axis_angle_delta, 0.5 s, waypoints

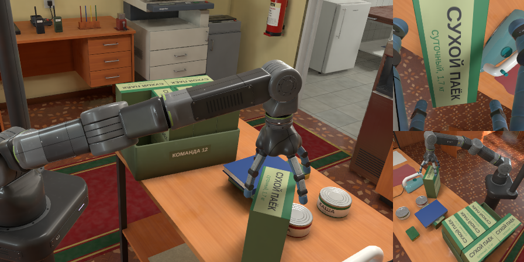R 677 98 272, 16 1 -99, 64 -77 9, 150, tips 0 -86 146, 86 0 146, 0 86 146, -86 0 146. Camera 618 -671 796, -17 86 -48, 97 22 6

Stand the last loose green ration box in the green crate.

position: 0.0 0.3 -5.9; rotation: -0.16 0.99 0.00 5.0; gripper: 15.0; thumb: 0.0 0.0 0.0; index: -0.1 0.0 0.0; middle: 0.0 -0.1 0.0; ring: 0.1 0.0 0.0
